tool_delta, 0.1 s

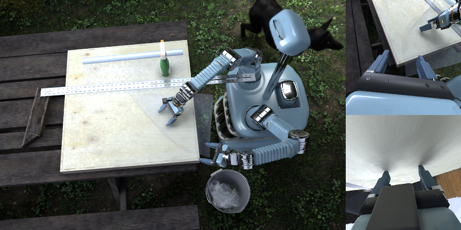R -122 1610 661, -57 76 -31, 48 0 -88, 80. L 83 1520 436, -76 57 31, 42 6 91, 74. Camera 2429, -5 92 39, 100 5 0

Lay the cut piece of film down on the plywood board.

R502500503500501500500 L504519543508498492497
